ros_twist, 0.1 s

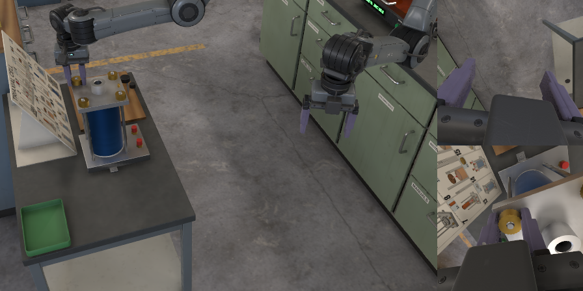R 181 -776 267, 0 0 -100, -28 96 0, 31. L 461 -55 404, 0 0 -100, 0 -100 0, 94. Base. Camera 1428 -232 1191, -74 -6 -67, -11 99 4

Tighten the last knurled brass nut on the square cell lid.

right_twist: {linear: {x: 0.000, y: 0.001, z: 0.000}, angular: {x: -0.05, y: -0.02, z: -0.39}}
right_gripper: {position: 0.046}
left_twist: {linear: {x: 0.000, y: 0.000, z: 0.000}, angular: {x: 0.00, y: 0.00, z: 0.00}}
left_gripper: {position: 0.094}
cmd_vel: {linear: {x: 0.000, y: 0.000}, angular: {z: 0.00}}
